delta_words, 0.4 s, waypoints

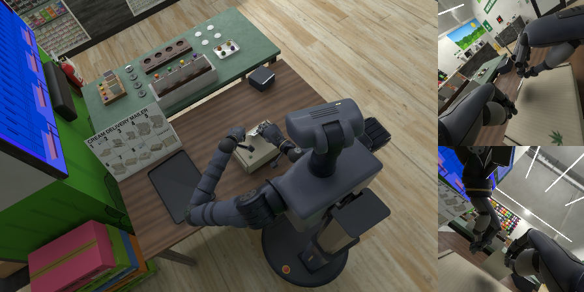R -22 1134 683, -50 61 61, -39 -79 48, 0, tips 16 41 124, 21 52 125, 4 51 125, -12 48 120, -27 49 109. L -109 1173 669, 5 99 16, -29 17 -94, 0, tips 13 -61 116, 20 -46 122, 4 -45 122, -12 -51 122, -28 -53 109. Base. Camera 2111, -17 86 48, 98 19 0

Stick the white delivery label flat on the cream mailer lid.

R right 12 down 36 near 18t501510497i500494498m500496498r500499500l500500500 L right 36 down 10 away 29t506490494i500509495m501502498l500500500 B500500500
